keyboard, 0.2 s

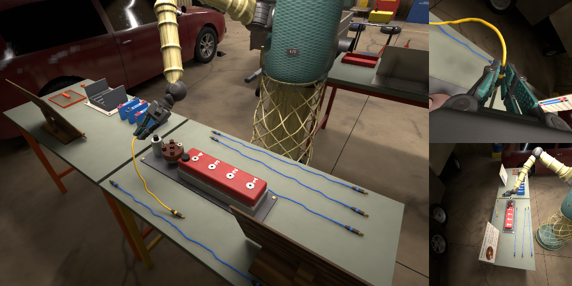R -327 587 802, -67 61 -43, -74 -49 46, 13. Camera 815, -2 63 78, 100 4 0

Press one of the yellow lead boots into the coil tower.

> d6 r16 w22 k6 e4 j2 x13
